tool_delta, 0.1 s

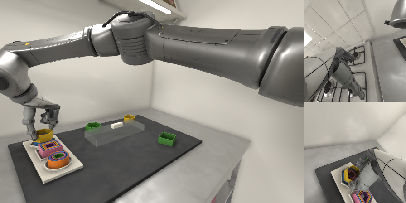R -347 254 498, 0 100 0, 23 0 97, 31, tips 13 18 134, 17 81 135, 7 49 68, -11 46 60. L -363 66 124, 0 100 0, 95 0 -30, 104, tips 9 10 133, 25 -112 135, 7 -113 135, -11 -113 131. Base. Camera 320, 2 23 97, 100 -9 0

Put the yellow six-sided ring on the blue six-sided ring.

R500500511500501500485t501512499i501488498m500500500r500500500 L500500500 B500500500
